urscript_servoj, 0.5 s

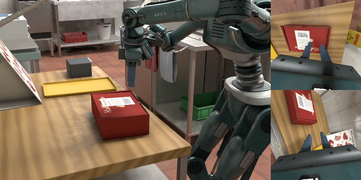R joints 39 41 -51 132 28 -61 141, 459 -49 167, 69 55 -48, 53 7 84, 30. L joints 118 48 -120 100 109 -73 41, 480 233 175, 5 -9 -99, 7 99 -9, 30. Torso joints 425. Base. Camera 600 1274 523, -12 -93 -34, -99 13 0
servoj([0.6725, 0.7236, -0.8856, 2.3063, 0.4875, -1.0562, 2.4696]) # right
rq_move(185) # right
servoj([2.0610, 0.8414, -2.0988, 1.7460, 1.8980, -1.2769, 0.7090]) # left
rq_move(185) # left
set_torso([0.425])
set_base([0.000, 0.000, 0.0000])

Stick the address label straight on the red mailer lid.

servoj([0.6723, 0.7251, -0.8848, 2.3060, 0.4887, -1.0553, 2.4696]) # right
servoj([2.1095, 1.0471, -2.1074, 1.6763, 1.9317, -1.3554, 0.4529]) # left
set_base([0.000, 0.000, 0.0001])
